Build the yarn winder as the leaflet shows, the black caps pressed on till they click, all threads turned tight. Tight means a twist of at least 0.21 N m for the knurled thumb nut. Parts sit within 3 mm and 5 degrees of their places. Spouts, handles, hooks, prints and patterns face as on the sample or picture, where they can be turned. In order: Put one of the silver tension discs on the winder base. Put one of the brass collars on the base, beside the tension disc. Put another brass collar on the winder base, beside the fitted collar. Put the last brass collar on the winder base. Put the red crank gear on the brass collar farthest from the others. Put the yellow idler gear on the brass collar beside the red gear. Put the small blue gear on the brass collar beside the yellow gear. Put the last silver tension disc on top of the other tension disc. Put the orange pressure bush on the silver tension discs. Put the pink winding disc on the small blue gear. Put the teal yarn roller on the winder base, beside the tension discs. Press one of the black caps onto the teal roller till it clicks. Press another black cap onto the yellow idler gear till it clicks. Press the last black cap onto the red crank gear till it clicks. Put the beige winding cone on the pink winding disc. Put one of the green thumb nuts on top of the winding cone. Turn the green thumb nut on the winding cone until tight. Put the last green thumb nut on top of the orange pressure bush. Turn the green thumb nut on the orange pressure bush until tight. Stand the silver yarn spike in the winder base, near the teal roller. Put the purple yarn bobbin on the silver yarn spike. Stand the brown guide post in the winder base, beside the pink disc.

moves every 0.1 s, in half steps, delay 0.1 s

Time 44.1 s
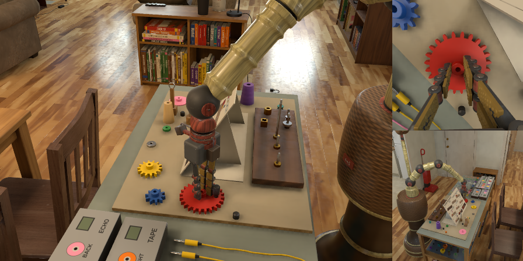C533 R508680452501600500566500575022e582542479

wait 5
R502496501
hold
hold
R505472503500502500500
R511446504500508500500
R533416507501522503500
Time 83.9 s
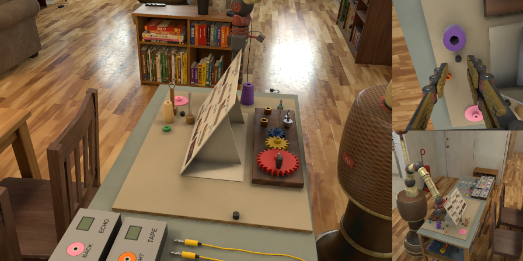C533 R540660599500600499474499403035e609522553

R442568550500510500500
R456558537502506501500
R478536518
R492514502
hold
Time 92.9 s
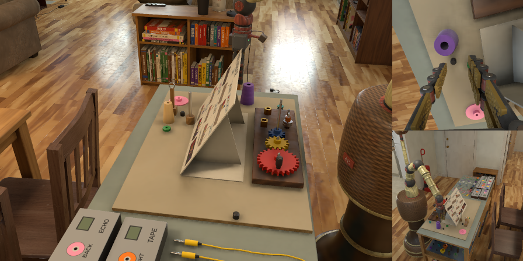C533 R537658595499600499466499406040e604524552

R374526507502498501500
R373526504
R373530504
R376530503
R382534502
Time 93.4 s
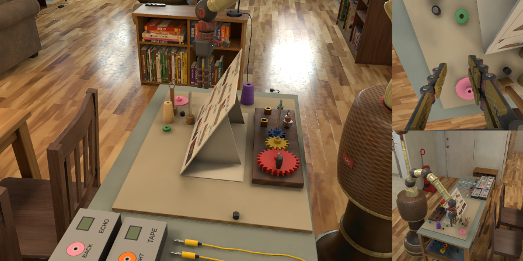C533 R504665597500600499467499406040e584547555

R399536500502498501500
R419538500
R453526498
R480510498
hold
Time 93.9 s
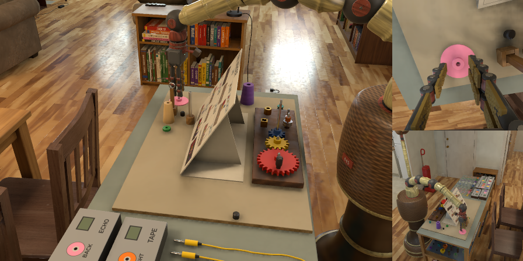C533 R484674598501600499468500405040e573568556

hold
R502498497499500502500
hold
hold
R505514499
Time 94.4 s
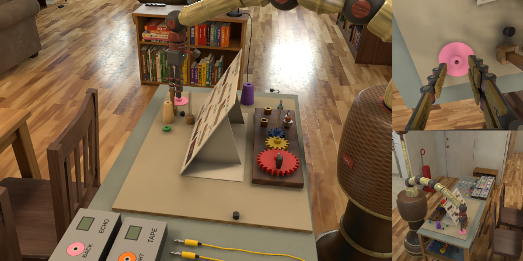C533 R483674598500600499468499405040e573568556

R507530499
R508538498
R503526499
R504512498
hold
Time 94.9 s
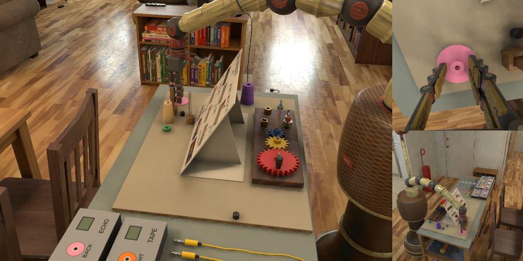C533 R484682598500600499468499405041e572572557

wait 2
R504498498500500500490
R504498498500500500490
R504498498500500500490
hold
R504498498500500500482
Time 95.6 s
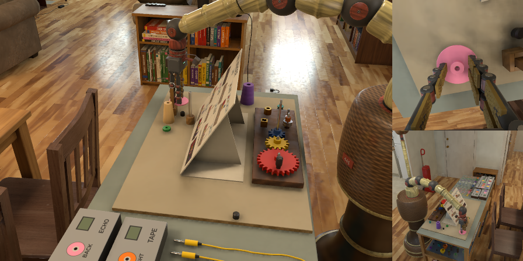C533 R484682598500600499468499405034e572573557

hold
hold
hold
hold
hold
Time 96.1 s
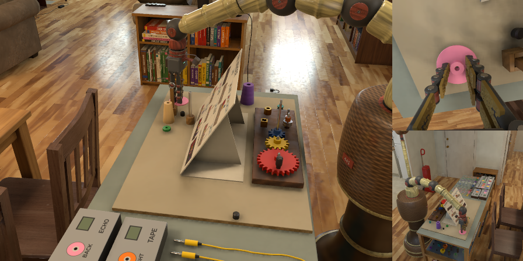C533 R484682598500600499468499405028e572573557

R504498498
R504498498500500500492
hold
hold
R508472498
